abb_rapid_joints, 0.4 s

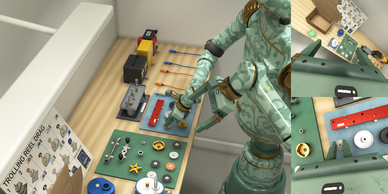R joints 26 33 -69 102 32 -95 -62, 399 -184 39, 48 -18 -86, -35 -93 0, 19. L joints 64 79 -26 137 118 -104 -90, 391 306 518, 66 -17 -73, -2 -98 21, 110. Torso joints 473. Base. Camera 636 1298 1396, -7 -77 -63, -99 10 -1
T_ROB_R: MoveAbsJ [26.4,33.0,-69.2,101.9,31.8,-94.7,-62.3], vmax, fine, tool0;
T_ROB_R: g_MoveTo 19.4;
T_ROB_L: MoveAbsJ [64.1,79.2,-25.9,136.6,117.8,-103.6,-89.8], vmax, fine, tool0;
T_ROB_L: g_MoveTo 110.0;
Set_torso [473.3];
Set_base [0.0,0.0,0.0];

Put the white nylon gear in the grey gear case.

T_ROB_R: MoveAbsJ [26.4,32.9,-69.4,101.5,31.5,-94.2,-62.4], vmax, fine, tool0;
T_ROB_R: g_MoveTo 0.4;
Set_base [0.0,-0.1,0.0];
